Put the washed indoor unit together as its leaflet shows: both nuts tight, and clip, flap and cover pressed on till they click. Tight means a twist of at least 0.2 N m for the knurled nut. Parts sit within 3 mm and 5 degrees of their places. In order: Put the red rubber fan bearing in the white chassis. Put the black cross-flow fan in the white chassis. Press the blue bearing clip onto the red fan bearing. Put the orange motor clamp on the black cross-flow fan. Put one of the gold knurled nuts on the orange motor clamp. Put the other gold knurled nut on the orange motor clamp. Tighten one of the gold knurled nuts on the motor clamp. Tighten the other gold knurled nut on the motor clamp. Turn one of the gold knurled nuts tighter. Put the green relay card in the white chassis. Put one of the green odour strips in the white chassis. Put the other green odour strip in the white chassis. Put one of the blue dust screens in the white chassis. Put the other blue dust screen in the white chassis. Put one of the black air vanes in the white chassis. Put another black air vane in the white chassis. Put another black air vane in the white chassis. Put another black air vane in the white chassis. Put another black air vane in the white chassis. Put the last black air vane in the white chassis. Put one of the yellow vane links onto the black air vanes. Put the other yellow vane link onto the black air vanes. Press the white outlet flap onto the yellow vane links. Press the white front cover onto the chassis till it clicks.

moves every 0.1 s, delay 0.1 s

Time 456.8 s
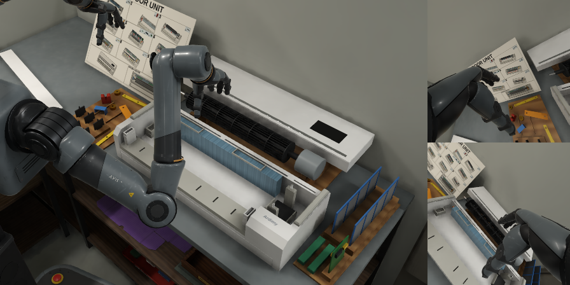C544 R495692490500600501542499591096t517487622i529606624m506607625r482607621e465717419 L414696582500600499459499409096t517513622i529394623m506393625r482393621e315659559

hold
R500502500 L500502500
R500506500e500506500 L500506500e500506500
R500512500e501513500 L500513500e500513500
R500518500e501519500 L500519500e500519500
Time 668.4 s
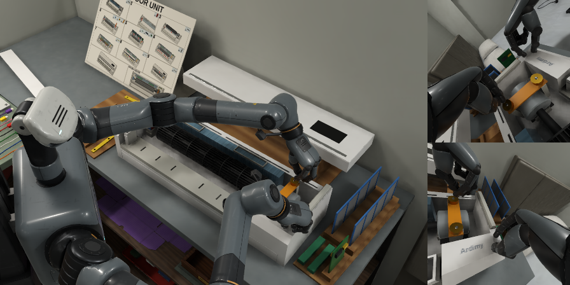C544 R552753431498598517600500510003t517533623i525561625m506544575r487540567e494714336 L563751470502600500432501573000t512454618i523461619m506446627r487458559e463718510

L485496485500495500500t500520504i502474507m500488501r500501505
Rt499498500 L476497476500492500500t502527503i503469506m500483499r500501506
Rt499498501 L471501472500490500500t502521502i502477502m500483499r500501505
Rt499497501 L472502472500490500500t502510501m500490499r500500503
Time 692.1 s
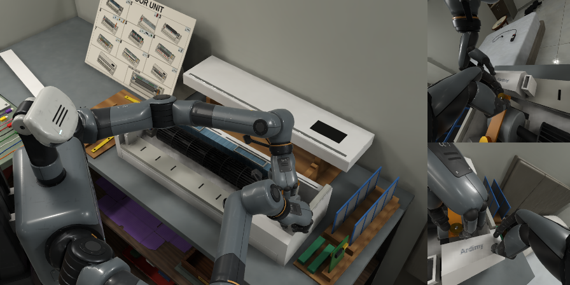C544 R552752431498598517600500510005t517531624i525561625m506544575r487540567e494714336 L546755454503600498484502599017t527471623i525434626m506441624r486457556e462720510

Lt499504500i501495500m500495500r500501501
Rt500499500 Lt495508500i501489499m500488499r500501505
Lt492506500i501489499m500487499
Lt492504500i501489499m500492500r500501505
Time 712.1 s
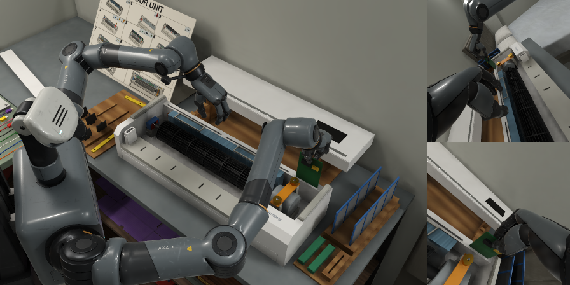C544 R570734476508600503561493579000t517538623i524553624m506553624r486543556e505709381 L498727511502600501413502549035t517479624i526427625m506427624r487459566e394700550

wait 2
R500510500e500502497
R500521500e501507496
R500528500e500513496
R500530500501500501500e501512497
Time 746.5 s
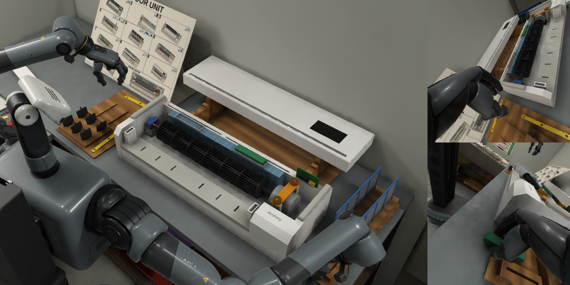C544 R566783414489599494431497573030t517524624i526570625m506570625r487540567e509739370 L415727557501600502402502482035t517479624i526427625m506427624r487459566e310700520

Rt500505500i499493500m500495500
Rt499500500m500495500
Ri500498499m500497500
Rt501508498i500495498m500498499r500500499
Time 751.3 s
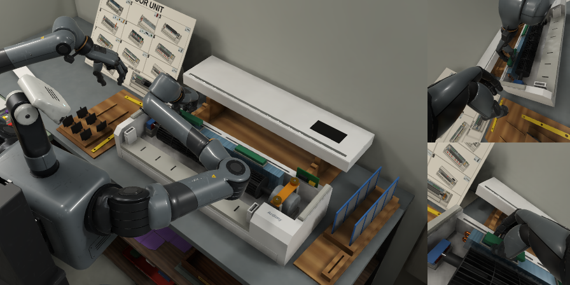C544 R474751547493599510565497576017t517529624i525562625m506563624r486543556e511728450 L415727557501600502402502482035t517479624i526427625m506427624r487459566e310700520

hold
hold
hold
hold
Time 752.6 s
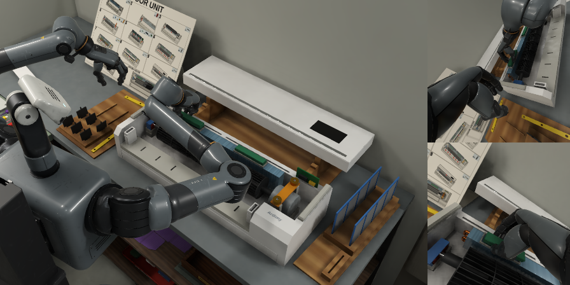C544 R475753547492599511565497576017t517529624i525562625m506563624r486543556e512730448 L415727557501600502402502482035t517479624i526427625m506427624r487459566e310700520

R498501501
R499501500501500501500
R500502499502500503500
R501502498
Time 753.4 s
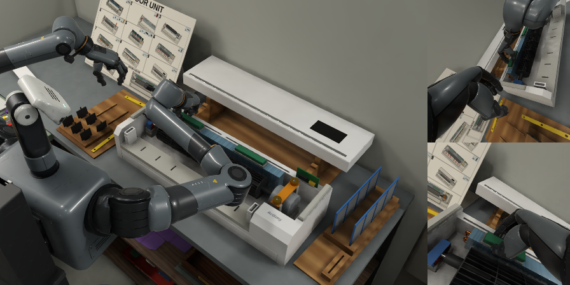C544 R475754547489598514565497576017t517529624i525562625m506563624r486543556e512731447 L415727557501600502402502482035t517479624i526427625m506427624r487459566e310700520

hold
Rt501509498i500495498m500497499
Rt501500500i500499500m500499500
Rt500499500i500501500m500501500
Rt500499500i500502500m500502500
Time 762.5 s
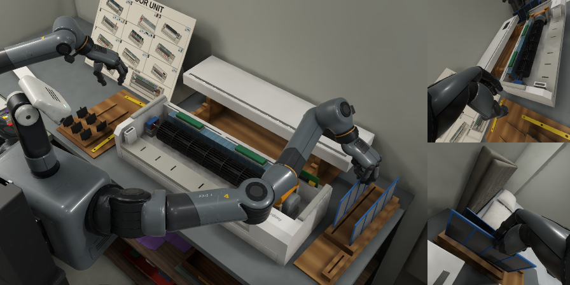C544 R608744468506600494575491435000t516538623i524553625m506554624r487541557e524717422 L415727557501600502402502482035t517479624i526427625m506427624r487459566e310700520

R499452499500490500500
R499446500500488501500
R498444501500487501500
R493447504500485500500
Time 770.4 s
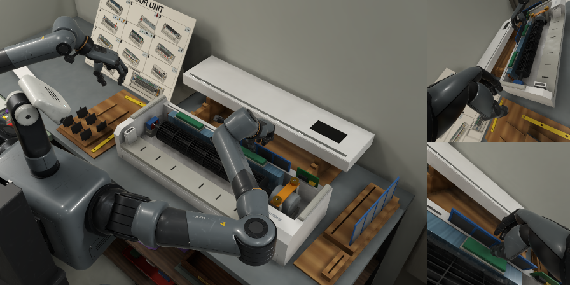C544 R534750506504600509563491577025t517526624i525567624m506567624r487540567e523714392 L415727557501600502402502482035t517479624i526427625m506427624r487459566e310700520

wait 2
R500494500
R500483500500501500500
R504475497501504500500
R511473493502510500500
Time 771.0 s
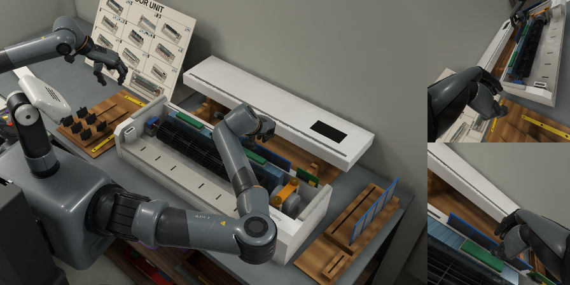C544 R535745506504600509564490576025t517526624i525567624m506567624r487540567e523713392 L415727557501600502402502482035t517479624i526427625m506427624r487459566e310700520

R520480487502515500500
R530492482502518500500
R536500479502519500500
R537501478503519500500e495488488
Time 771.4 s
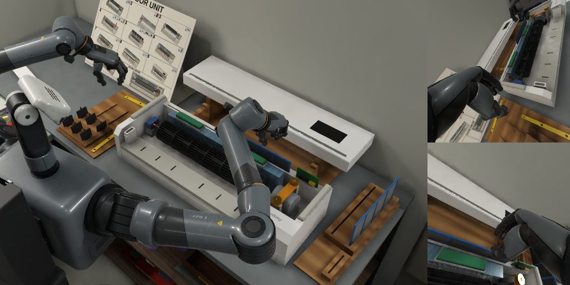C544 R545738500506599511580488559025t517526624i525567624m506567624r487540567e522708390 L415727557501600502402502482035t517479624i526427625m506427624r487459566e310700520

R536501479503518500500e495487489
R536501479502518500500e497493493
R536501478502518500500
R537502478503519499500
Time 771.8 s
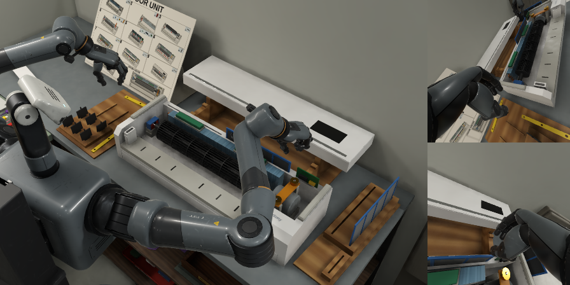C544 R561739490509599513593487534025t517526624i525567624m506567624r487540567e520704385 L415727557501600502402502482035t517479624i526427625m506427624r487459566e310700520

R537501478503519499500
R536501479502518500500
R535501479502518500500
R535501479502519499500
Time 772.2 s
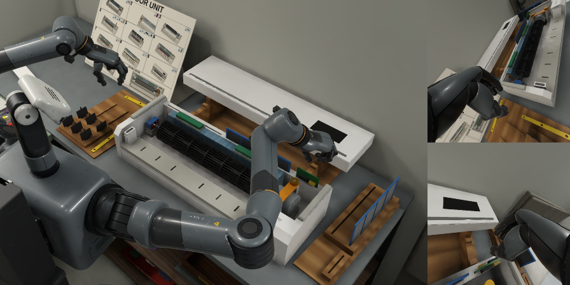C544 R578739481513598514599486506025t517526624i525567624m506567624r487540567e520704385 L415727557501600502402502482035t517479624i526427625m506427624r487459566e310700520

R537501478502519499500
R536502479503518500500
R536502479503518500500
R536501479502519499500
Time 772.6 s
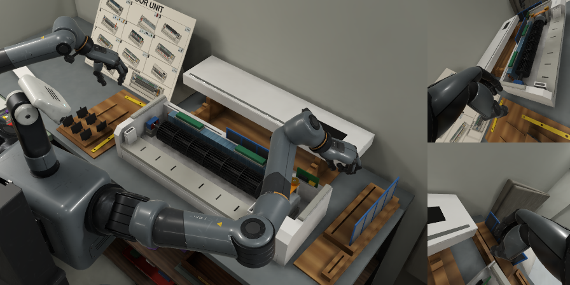C544 R594740471516598514597487477025t517526624i525567624m506567624r487540567e521708387 L415727557501600502402502482035t517479624i526427625m506427624r487459566e310700520

R536501479502519499500
R536501480503518500500
R535503480503518500500e505508522
R534505481502519499500e503507526
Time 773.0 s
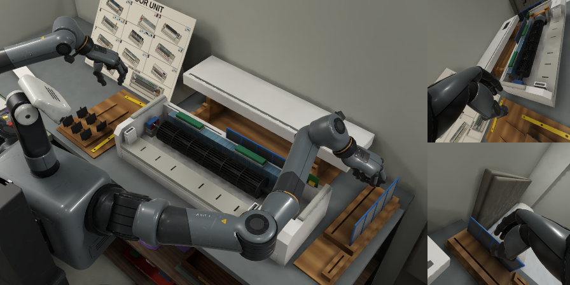C544 R610740462520597513586489451025t517526624i525567624m506567624r487540567e523714395 L415727557501600502402502482035t517479624i526427625m506427624r487459566e310700520

R525512486502516499500
R511524493501510499500
R503524498500506499500
R500513500
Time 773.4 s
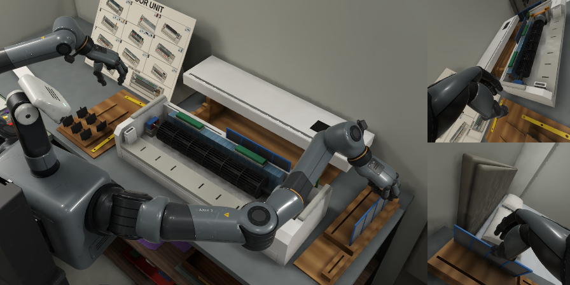C544 R619748457522597511574490434025t517526624i525567624m506567624r487540567e524718404 L415727557501600502402502482035t517479624i526427625m506427624r487459566e310700520

hold
R499500500
hold
hold
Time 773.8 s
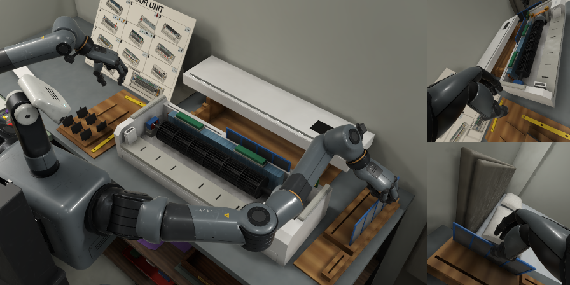C544 R619750457523597511573490433025t517526624i525567624m506567624r487540567e524719404 L415727557501600502402502482035t517479624i526427625m506427624r487459566e310700520

R500505499
R500510498
R500511499
R500511500
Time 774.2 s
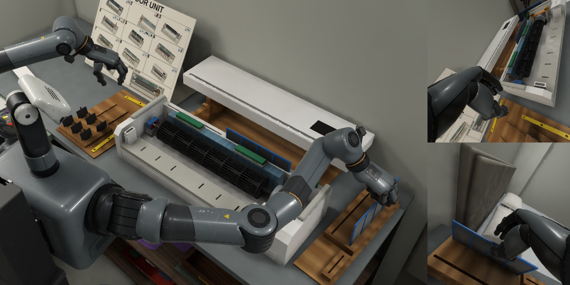C544 R619753456523597511573490433025t517526624i525567624m506567624r487540567e524720404 L415727557501600502402502482035t517479624i526427625m506427624r487459566e310700520

R500510500
R500509499
R500506499
R500504500
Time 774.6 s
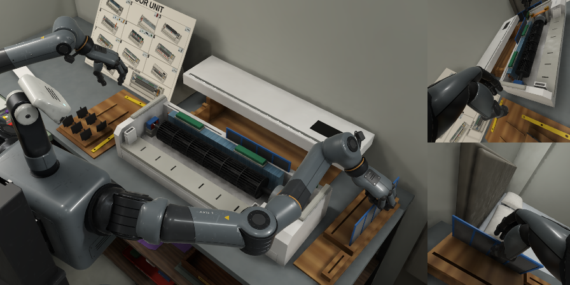C544 R619757456523597511574490433025t517526624i525567624m506567624r487540567e524721403 L415727557501600502402502482035t517479624i526427625m506427624r487459566e310700520

hold
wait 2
Rt500506500i500496500m500495500
hold
Rt500506500m500495500
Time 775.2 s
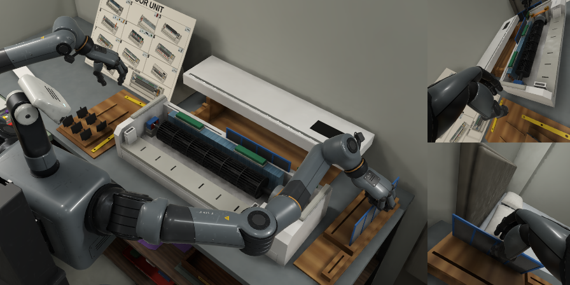C544 R619758456523597511574490433023t517527624i525566624m506566625r487540567e524722403 L415727557501600502402502482035t517479624i526427625m506427624r487459566e310700520

Rt500505500i500496500m500495500
Rt500505500i500496500m500495500
Rt500505500i500496500m500495500
Rt500505500i500496500m500495500
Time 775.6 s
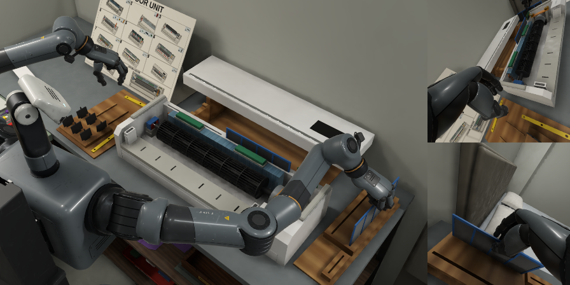C544 R619758456523597511574490433009t517534624i525561624m506559625r487540567e524722403 L415727557501600502402502482035t517479624i526427625m506427624r487459566e310700520

Rt500505500i500496500m500495500
Rt500505500i500496500m500495500
Rt500501499i500496500m500500499
Rt500502499i500498500m500498499
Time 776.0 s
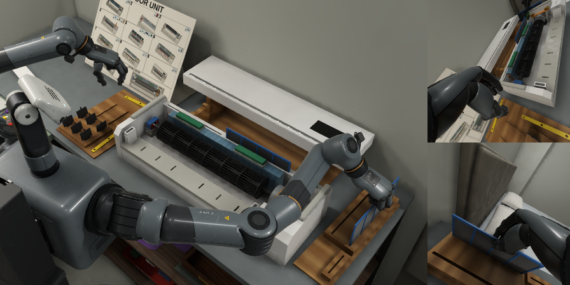C544 R619757456523597511574490433001t517538625i524557625m506555625r487540567e524722403 L415727557501600502402502482035t517479624i526427625m506427624r487459566e310700520

Rt501511497i500497499m500495498r500500499
Rt502519494i500495498m500491497r500500497
Rt503523491i499492496m500489495
R500494500i499491496m500489494r500500497
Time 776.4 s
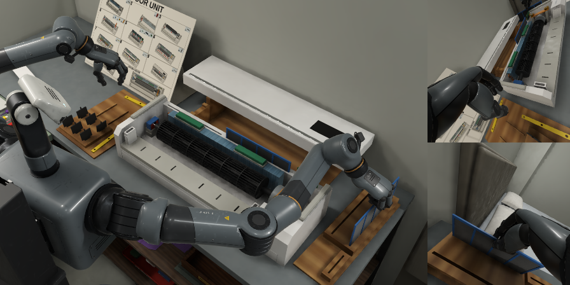C544 R619757456523597511574490433000t516540624i524556625m506555625r487540566e524722403 L415727557501600502402502482035t517479624i526427625m506427624r487459566e310700520

R499484500i499490496m500488494r500500497
R499475501r500500497
R499473501r500500497
R499479501
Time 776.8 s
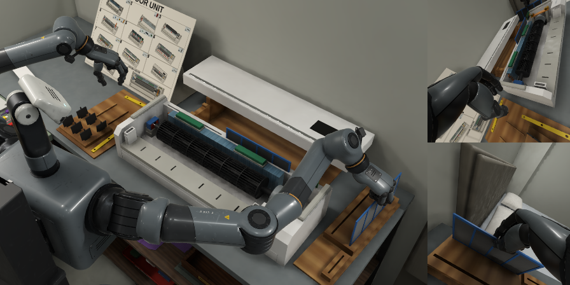C544 R619752456523597511574490433000t516541624i524556624m506555625r487541562e524720404 L415727557501600502402502482035t517479624i526427625m506427624r487459566e310700520

R500489500r500501497
R500496500
hold
Rr500501498
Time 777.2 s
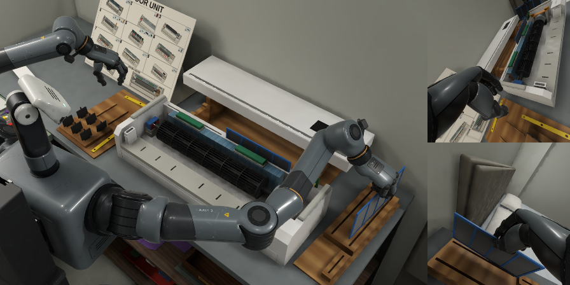C544 R619746456523597511574490433000t516541624i524556624m506555625r487541558e524718405 L415727557501600502402502482035t517479624i526427625m506427624r487459566e310700520

hold
hold
R500486500500498500500
R500471500500496500500e500488498
R497458501500494500500e501482497
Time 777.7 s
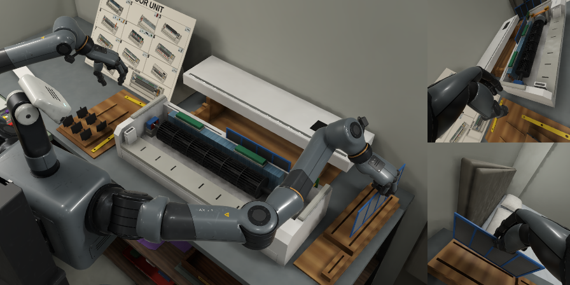C544 R619742457523597511575490435000t517541624i524556624m506555625r486542556e524717404 L415727557501600502402502482035t517479624i526427625m506427624r487459566e310700520

R493451503500491500500e500482498
R487449508500489500500e499483496
R480454514500487500500e499484495
R472463519499485500500e498487491
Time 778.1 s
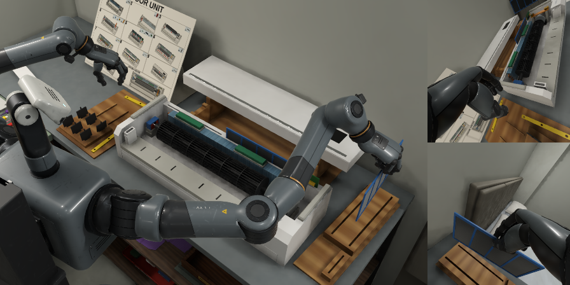C544 R614721459521597514583490446000t517541624i524556624m506555625r486542556e524710403 L415727557501600502402502482035t517479624i526427625m506427624r487459566e310700520

R465472523499485500500e498489490
R460483526500485501500
R457490528500486501500
R457497529499486501500
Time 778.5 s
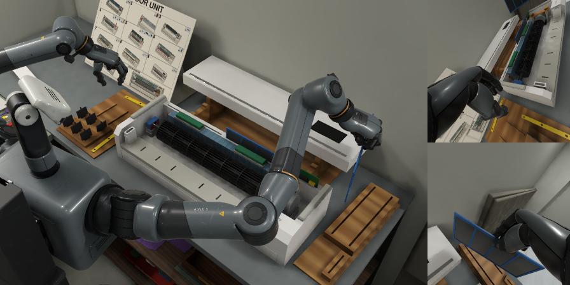C544 R598710470518597518594489466000t517541624i524556624m506555625r486542556e523705399 L415727557501600502402502482035t517479624i526427625m506427624r487459566e310700520

R456501530499486501500
R456502530500487501500
R456502529500487501500e500500500
R456501529500487501500
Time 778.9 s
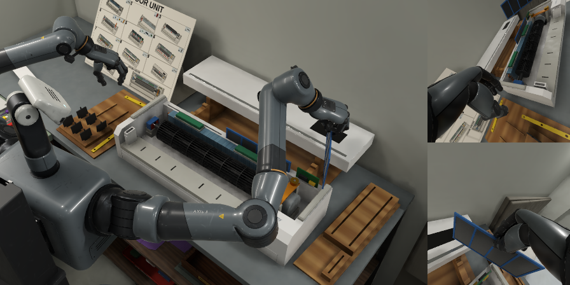C544 R579710483514597520598489486000t517541624i524556624m506555625r486542556e523706397 L415727557501600502402502482035t517479624i526427625m506427624r487459566e310700520

R456501529500487501500
R457501530500486500500
R457501530500486500500
R456501529499487501500
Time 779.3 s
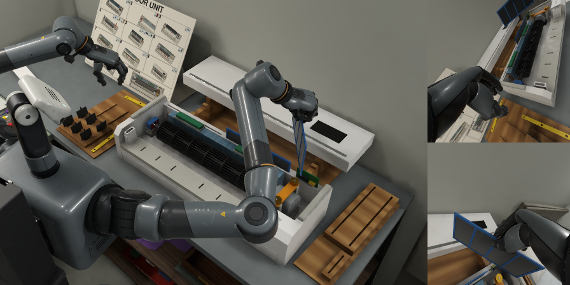C544 R559711496510597522599488507000t517541624i524556624m506555625r486542556e524707401 L415727557501600502402502482035t517479624i526427625m506427624r487459566e310700520

R456501529499487501500
R457500530500487501500e501504522
R456501529500487500500e500502522
R456501529500486500500
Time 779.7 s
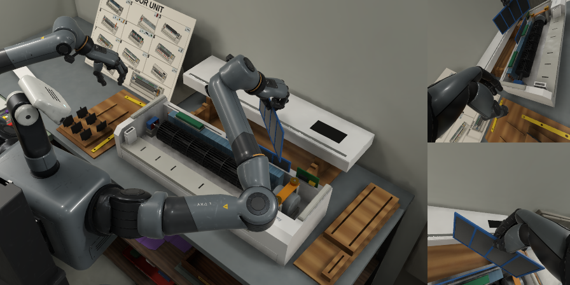C544 R540711510505597522596489526000t517541624i524556624m506555625r486542556e525710410 L415727557501600502402502482035t517479624i526427625m506427624r487459566e310700520

R457501529500486501500
R456501530500487501500
R456501530500487500500
R456501529500486500500
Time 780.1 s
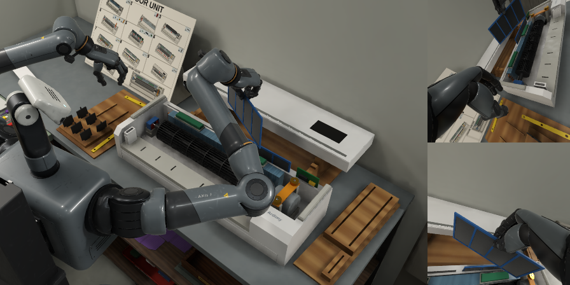C544 R520712523500598522589490545000t517541624i524556624m506555625r486542556e524712422 L415727557501600502402502482035t517479624i526427625m506427624r487459566e310700520

R457501529499486500500t503520493i499489496m500488494r500501500e492499529
R457501529499487500500e490498531
R456500529500487501500e489499531
R456501529500487501500e487499530
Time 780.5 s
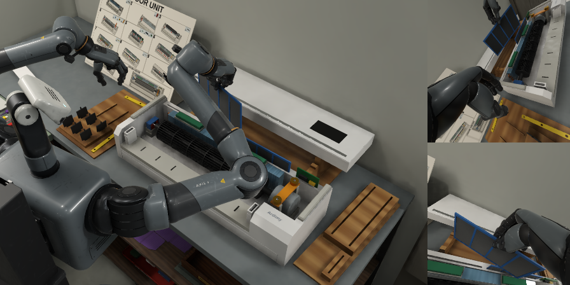C544 R501712536496598520577490563000t517540624i524556625m506554625r486543556e520712436 L415727557501600502402502482035t517479624i526427625m506427624r487459566e310700520

R458503529500487500500e487499529
R465515524500487500500
R473528517500488501500
R486535509501491501500
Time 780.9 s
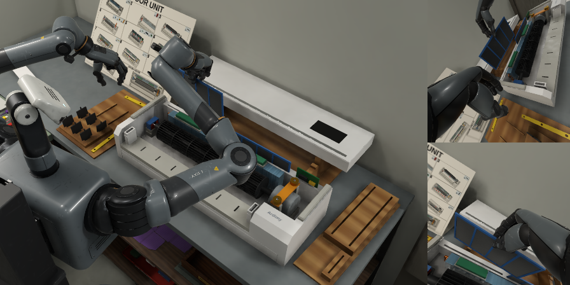C544 R484717547492598518564491577000t517540624i524556625m506554625r486543556e514712448 L415727557501600502402502482035t517479624i526427625m506427624r487459566e310700520

R497533502501494500500
R501521499
R500508499
R500501500
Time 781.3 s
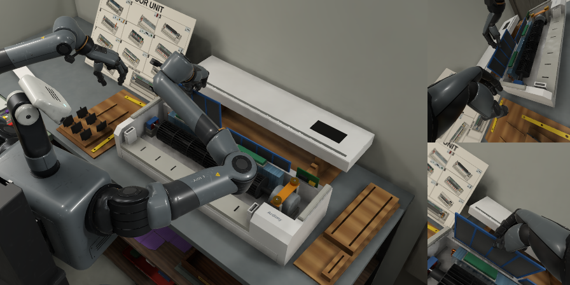C544 R482728549491598518558491581000t517540624i524556625m506554625r486543556e515719447 L415727557501600502402502482035t517479624i526427625m506427624r487459566e310700520

hold
hold
hold
hold
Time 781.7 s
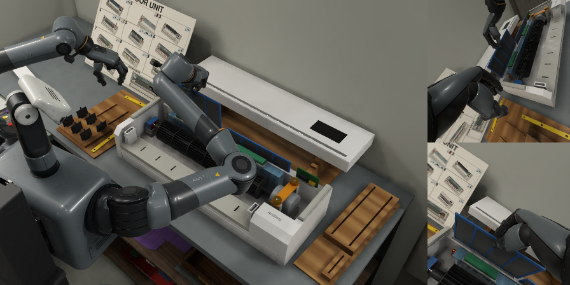C544 R482729549491598518558491581000t517540624i524556625m506554625r486543556e515719447 L415727557501600502402502482035t517479624i526427625m506427624r487459566e310700520

hold
R499499499
R498498498
R498498498
hold
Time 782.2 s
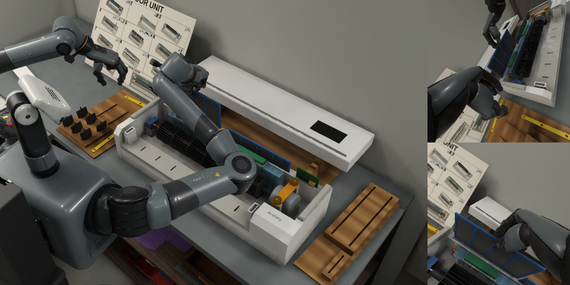C544 R481728548491598518558491581000t517540624i524556625m506554625r486543556e515719447 L415727557501600502402502482035t517479624i526427625m506427624r487459566e310700520

R499499500
hold
hold
hold
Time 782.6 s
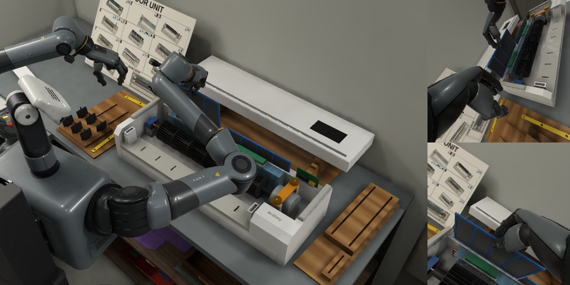C544 R481728548491598518558491581000t517540624i524556625m506554625r486543556e515719447 L415727557501600502402502482035t517479624i526427625m506427624r487459566e310700520

hold
R502501501499499501500
R503502502499499503500
R504502503499499504500
R503502503499498503500
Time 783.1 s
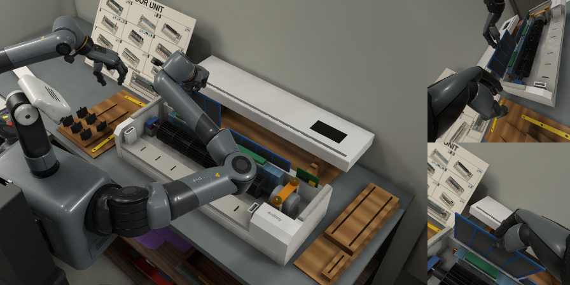C544 R482729549488598517557493582000t517540624i524556625m506554625r486543556e515719447 L415727557501600502402502482035t517479624i526427625m506427624r487459566e310700520

R502501502499499502500
hold
R500500500
hold
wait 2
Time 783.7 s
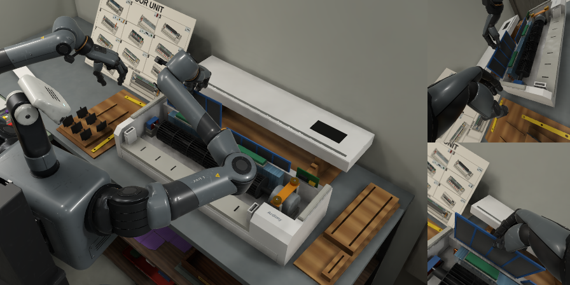C544 R482729550485598515557496582000t517540624i524556625m506554625r486543556e515720447 L415727557501600502402502482035t517479624i526427625m506427624r487459566e310700520

hold
R501499499
R501500498
R501501498
R501502500
R501502501
